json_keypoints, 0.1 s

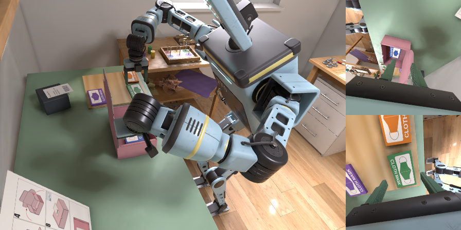R 461 -301 81, -1 0 -100, -100 -6 1, 88. L 598 209 228, 0 -52 -85, 100 1 0, 40. Base. Camera 709 716 760, -33 -69 -65, -93 35 10
{"right": {"points": [462.0, -301.9, 200.6, 515.4, -298.3, 80.4, 407.3, -304.5, 80.9]}, "left": {"points": [597.7, 271.3, 329.8, 627.9, 208.7, 227.5, 568.0, 208.3, 227.6]}, "base": [0.0, 0.0, 0.000]}

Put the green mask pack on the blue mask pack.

{"right": {"points": [461.3, -301.8, 167.1, 514.7, -298.7, 46.8, 406.5, -304.1, 47.4]}, "left": {"points": [597.7, 271.2, 329.8, 627.9, 208.7, 227.5, 568.0, 208.3, 227.6]}, "base": [0.1, -0.1, 0.000]}
